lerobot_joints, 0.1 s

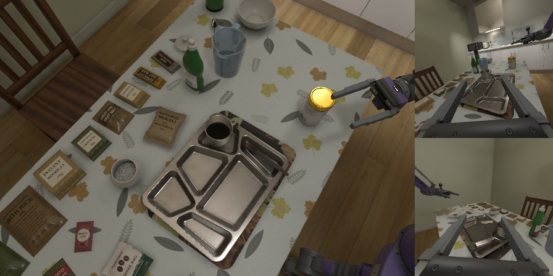R joints 71 15 140 93 110 89, 264 -396 273, 77 63 -7, 63 -78 -6, 80. L joints 21 28 128 88 100 74, 471 123 233, 18 -98 -7, -98 -17 -11, 80. Torso joints 259. Camera 468 64 904, 13 -39 -91, -94 -34 1
{"right_j1.pos": 70.8, "right_j2.pos": 14.6, "right_j3.pos": 139.7, "right_j4.pos": 93.2, "right_j5.pos": 109.8, "right_j6.pos": 88.6, "right_grip.pos": 100, "left_j1.pos": 20.6, "left_j2.pos": 28.4, "left_j3.pos": 128.2, "left_j4.pos": 87.6, "left_j5.pos": 99.9, "left_j6.pos": 74.4, "left_grip.pos": 100, "t1.pos": 259.4}

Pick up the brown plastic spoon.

{"right_j1.pos": 70.8, "right_j2.pos": 14.6, "right_j3.pos": 139.7, "right_j4.pos": 93.2, "right_j5.pos": 109.8, "right_j6.pos": 88.6, "right_grip.pos": 100, "left_j1.pos": 20.6, "left_j2.pos": 28.4, "left_j3.pos": 128.2, "left_j4.pos": 87.6, "left_j5.pos": 99.9, "left_j6.pos": 74.4, "left_grip.pos": 100, "t1.pos": 259.4}
